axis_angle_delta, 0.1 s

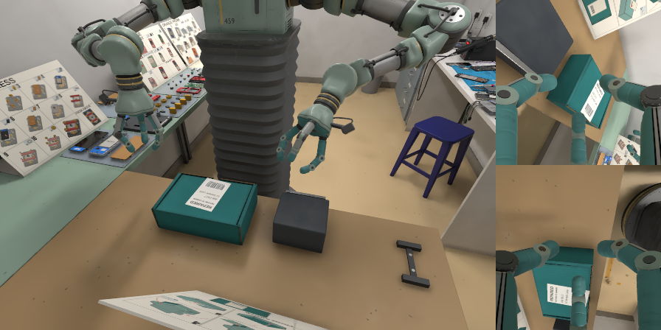R 525 -154 175, 14 1 -99, -88 46 -12, 50, tips 0 -33 147, 28 16 147, -28 17 147. L 489 246 165, 73 -35 -59, 64 2 77, 56, tips 0 36 147, 31 -18 147, -31 -18 147. Base. Camera 1014 316 555, -75 -27 -61, -30 95 -4

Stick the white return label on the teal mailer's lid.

done
